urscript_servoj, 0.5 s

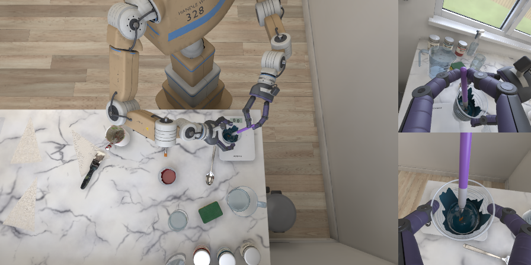R joints 30 44 -16 101 -70 -13 147, 478 -240 1105, 49 59 -64, 77 -64 0, 69, tips 0 -45 146, 0 40 142. L joints 46 -12 -36 69 -37 -26 143, 511 -190 1213, 43 -86 -28, -77 -51 39, 5, tips 0 10 146, 0 -12 146. Torso joints 686. Camera 534 -483 2028, -16 17 -97, 71 71 0
servoj([0.5259, 0.7735, -0.2867, 1.7666, -1.2193, -0.2353, 2.5697]) # right
rq_move(116) # right
set_thumb([0.000, -0.045, 0.146]) # right
set_index([0.000, 0.040, 0.142]) # right
servoj([0.8033, -0.2051, -0.6342, 1.2098, -0.6407, -0.4507, 2.5041]) # left
rq_move(245) # left
set_thumb([0.000, 0.010, 0.146]) # left
set_index([0.000, -0.012, 0.146]) # left
set_torso([0.686])

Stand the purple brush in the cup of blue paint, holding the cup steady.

rq_move(145) # right
set_thumb([0.000, -0.040, 0.146]) # right
set_index([0.000, 0.033, 0.142]) # right
servoj([0.7802, -0.2070, -0.6483, 1.1891, -0.6113, -0.4268, 2.4700]) # left
rq_move(231) # left
set_thumb([0.000, 0.014, 0.146]) # left
set_index([0.000, -0.017, 0.146]) # left
